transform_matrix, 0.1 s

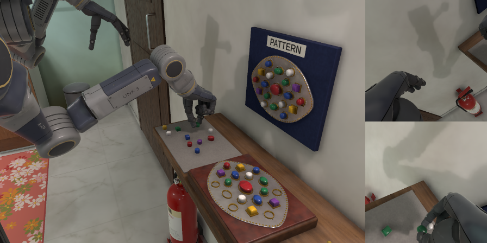R 517 47 40, 0 0 -100, 91 41 0, 1, tips 15 35 125, 16 59 126, 7 44 69, -10 40 61, -21 39 55. L 334 341 232, 0 0 -100, -100 0 0, 96, tips 15 12 123, 21 -106 124, 4 -106 125, -13 -107 122, -28 -104 102. Base. Camera 227 -611 424, 31 83 -47, 93 -37 -4
right matrix: -0.412 0.911 0.003 0.517 0.911 0.412 -0.003 0.047 -0.004 0.002 -1.000 0.040; gripper: 0.001; thumb: 0.015 0.035 0.125; index: 0.016 0.059 0.126; middle: 0.007 0.044 0.069; ring: -0.010 0.040 0.061; little: -0.021 0.039 0.055
left matrix: 0.000 -1.000 -0.002 0.334 -1.000 0.000 0.003 0.341 -0.003 0.002 -1.000 0.232; gripper: 0.096; thumb: 0.015 0.012 0.123; index: 0.021 -0.106 0.124; middle: 0.004 -0.106 0.125; ring: -0.013 -0.107 0.122; little: -0.028 -0.104 0.102
base: 0.000 0.000 0.000

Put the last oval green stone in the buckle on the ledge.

right matrix: -0.354 0.935 0.002 0.509 0.935 0.354 -0.001 0.012 -0.002 0.002 -1.000 0.058; gripper: 0.000; thumb: 0.016 0.043 0.123; index: 0.017 0.051 0.123; middle: 0.007 0.044 0.066; ring: -0.010 0.040 0.059; little: -0.021 0.039 0.053
left matrix: 0.000 -1.000 -0.002 0.334 -1.000 0.000 0.004 0.341 -0.004 0.002 -1.000 0.232
